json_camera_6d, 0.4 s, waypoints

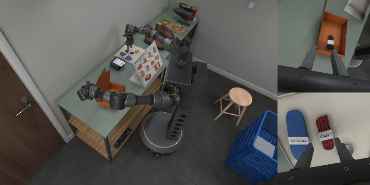R -108 -518 2094, -6 59 80, 48 -69 55, 52. L -348 10 1458, 19 -2 98, 97 18 -18, 36. Base. Camera 1443, 6 -60 -80
{"right": {"position": [-0.108, -0.518, 2.094], "rotation": [-0.876, -0.415, 0.245, 0.478, -0.689, 0.545], "gripper": 0.052}, "left": {"position": [-0.348, 0.010, 1.458], "rotation": [0.171, -0.984, -0.054, 0.967, 0.178, -0.180], "gripper": 0.036}, "base": [0.000, 0.000, 0.000]}

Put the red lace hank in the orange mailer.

{"right": {"position": [-0.111, -0.490, 2.142], "rotation": [-0.887, -0.399, 0.234, 0.459, -0.698, 0.550], "gripper": 0.056}, "left": {"position": [-0.348, 0.010, 1.458], "rotation": [0.170, -0.984, -0.054, 0.967, 0.178, -0.181], "gripper": 0.036}, "base": [0.000, 0.000, 0.000]}
